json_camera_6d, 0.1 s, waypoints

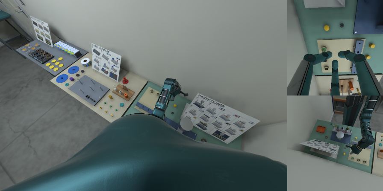R 232 13 821, 0 50 86, -89 40 -23, 20, tips 0 -18 152, 16 9 152, -16 9 153. Base. Camera 902, 0 -49 -87
{"arm": {"position": [0.232, 0.013, 0.821], "rotation": [0.460, 0.767, -0.448, -0.888, 0.396, -0.233], "gripper": 0.020, "thumb": [0.000, -0.018, 0.152], "index": [0.016, 0.009, 0.152], "middle": [-0.016, 0.009, 0.153]}, "base": [0.000, 0.000, 0.000]}

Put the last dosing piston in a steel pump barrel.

{"arm": {"position": [0.230, -0.015, 0.866], "rotation": [0.505, 0.753, -0.422, -0.863, 0.440, -0.249], "gripper": 0.020, "thumb": [0.000, -0.018, 0.152], "index": [0.017, 0.009, 0.152], "middle": [-0.016, 0.009, 0.152]}, "base": [0.000, 0.000, 0.000]}
